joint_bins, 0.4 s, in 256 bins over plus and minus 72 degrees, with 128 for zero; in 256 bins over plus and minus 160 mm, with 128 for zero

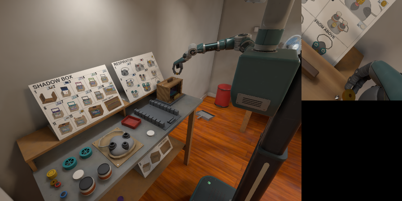R joints 106 68 -114 94 -102 45 -152, 605 -343 1035, 1 0 -100, 100 8 1, 18, tips 15 31 124, 24 64 125, 7 64 125, -10 42 56, -22 41 51. Torso joints 753. Base. Camera 24 702 1447, 56 -66 -50, -77 -63 -4

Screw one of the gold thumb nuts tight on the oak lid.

124 128 127 130 123 122 134 9 128 128 128 128 128 128 128 128 128 128 128 128 128 128 128 128 128 128 128
